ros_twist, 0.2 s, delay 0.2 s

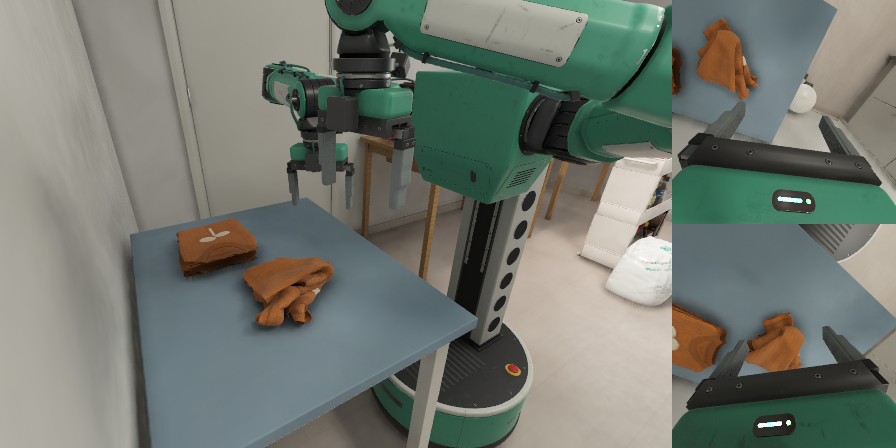R 521 -19 161, -2 4 -100, -69 72 4, 110. L 601 228 286, -1 0 -100, -22 98 0, 110. Base. Camera 845 564 433, -47 -76 -44, -85 52 0

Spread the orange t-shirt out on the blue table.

right_twist: {linear: {x: -0.001, y: 0.003, z: 0.000}, angular: {x: -0.03, y: -0.01, z: 0.00}}
right_gripper: {position: 0.110}
left_twist: {linear: {x: 0.000, y: 0.000, z: 0.000}, angular: {x: 0.00, y: 0.00, z: 0.00}}
left_gripper: {position: 0.110}
cmd_vel: {linear: {x: 0.000, y: 0.000}, angular: {z: 0.00}}
